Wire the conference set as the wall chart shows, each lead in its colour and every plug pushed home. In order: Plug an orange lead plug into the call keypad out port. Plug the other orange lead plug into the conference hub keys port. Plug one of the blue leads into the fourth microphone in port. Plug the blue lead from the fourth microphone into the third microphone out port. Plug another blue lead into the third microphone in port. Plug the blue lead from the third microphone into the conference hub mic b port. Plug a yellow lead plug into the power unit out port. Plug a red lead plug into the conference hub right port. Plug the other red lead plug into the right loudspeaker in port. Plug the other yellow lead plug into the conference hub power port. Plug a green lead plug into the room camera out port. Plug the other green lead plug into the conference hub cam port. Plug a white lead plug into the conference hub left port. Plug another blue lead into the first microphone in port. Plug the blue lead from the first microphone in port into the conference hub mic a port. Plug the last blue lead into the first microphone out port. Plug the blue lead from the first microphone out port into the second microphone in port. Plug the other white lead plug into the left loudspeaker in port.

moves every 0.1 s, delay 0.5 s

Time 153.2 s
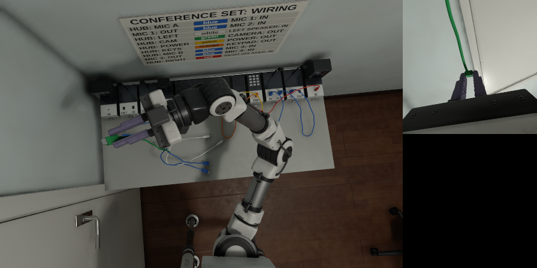C582 R454640267408496461539500408016e556715267

R500499499
hold
hold
hold
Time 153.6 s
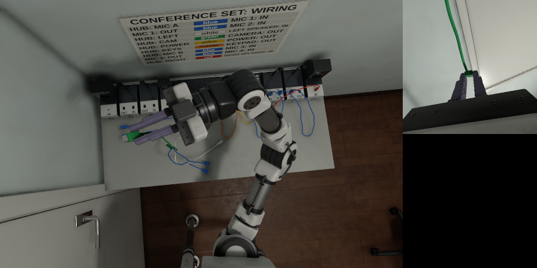C582 R466632268408496461539500408016e558712265

hold
hold
hold
hold
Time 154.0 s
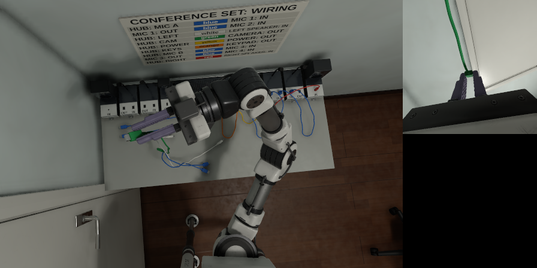C582 R467631268408496461539500408016e558711265

hold
hold
hold
hold
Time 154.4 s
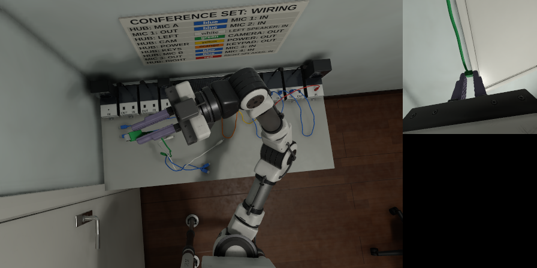C582 R467631268408496461539500408016e558711265

hold
hold
hold
hold
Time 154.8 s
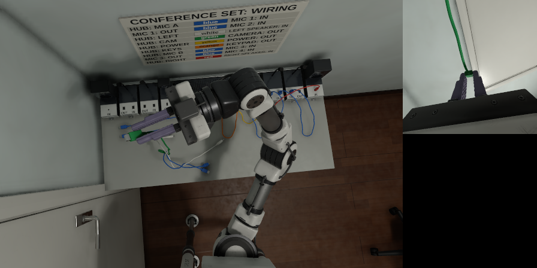C582 R467631268408496461539500408016e558711265

hold
hold
R500535501
R500558501
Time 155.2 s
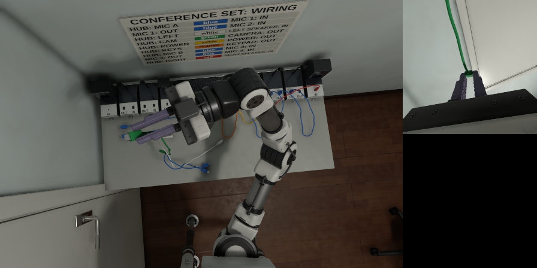C582 R467631268408496461539500408016e558711265

R501515502
R500463500e489466495
R499490495e499489498
R500537498e513532503
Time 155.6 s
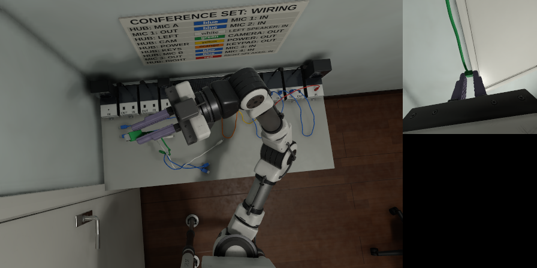C582 R467632268408497461539500408016e559716266

R502511505e504510501
R501459502e486463495
R498455494
R499481495
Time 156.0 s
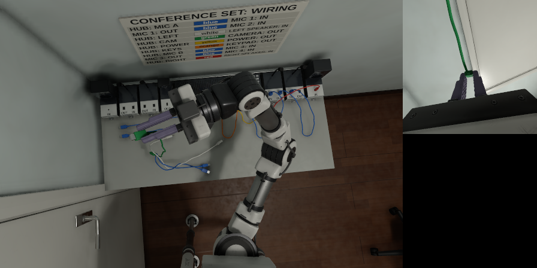C582 R467635268408497461539500408016e560717266

hold
hold
hold
hold
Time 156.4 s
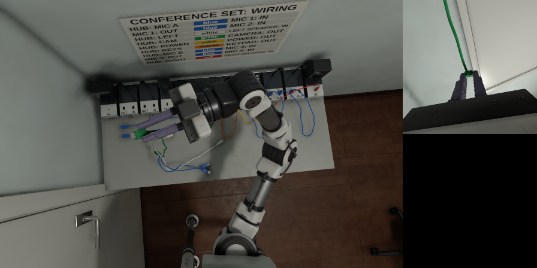C582 R467633268408497461539500408016e557711265

hold
hold
hold
hold
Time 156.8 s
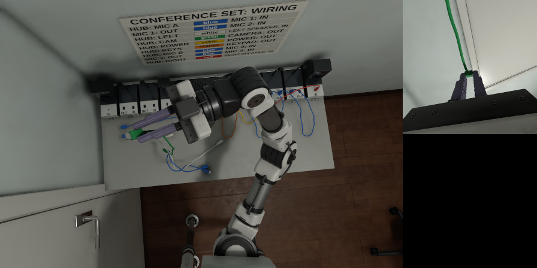C582 R467631269408496461539500408016e557711265

hold
hold
hold
hold
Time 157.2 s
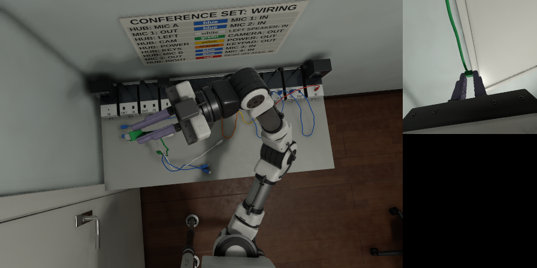C582 R467631268408496461539500408016e557711265

hold
hold
hold
hold
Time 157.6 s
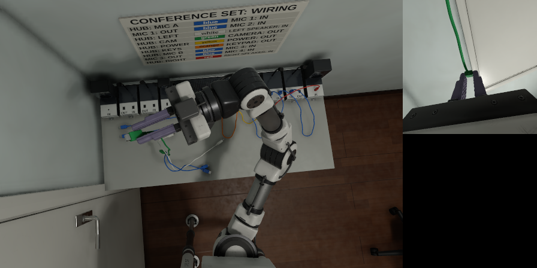C582 R467631268408496461539500408016e557711265

hold
hold
hold
hold
